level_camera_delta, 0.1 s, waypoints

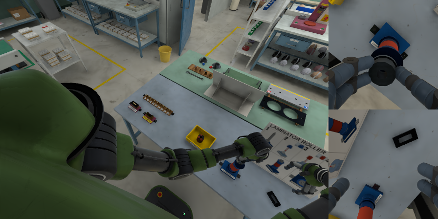R 634 747 114, -1 100 0, -6 0 -100, 86, tips 0 -52 146, 12 51 147, -12 51 147. L 435 772 213, -10 99 1, 99 10 -5, 25, tips 0 22 145, 12 -20 146, -12 -21 146. Base. Camera 1826, 0 81 59, 100 0 0

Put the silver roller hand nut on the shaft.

R511500493500501499499t500501500i500500500m500501500 L502504489499500500485t500487496i500511496m500511497 B500500500
